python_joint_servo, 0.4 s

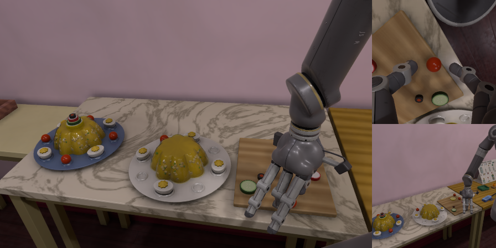R joints 28 22 16 138 -18 25 -124, 398 -70 52, -2 3 -100, -43 90 4, 57, tips 0 -42 176, 30 124 158, 0 39 178, -30 123 159. Torso joints 814. Base. Camera -33 277 592, 82 -19 -53, -27 -96 -7
arm.servo_j([0.486, 0.392, 0.275, 2.413, -0.313, 0.441, -2.171])
arm.gripper.move(0.057)
arm.move_thumb(0.000, -0.042, 0.176)
arm.move_index(0.030, 0.124, 0.158)
arm.move_middle(0.000, 0.039, 0.178)
arm.move_ring(-0.030, 0.123, 0.159)
torso.move(0.814)
base.move(0.000, 0.000, 0.000)

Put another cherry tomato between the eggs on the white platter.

arm.servo_j([0.468, 0.421, 0.255, 2.416, -0.324, 0.400, -2.141])
arm.gripper.move(0.043)
arm.move_thumb(0.000, -0.035, 0.176)
arm.move_middle(0.000, 0.030, 0.178)
arm.move_ring(-0.030, 0.124, 0.158)
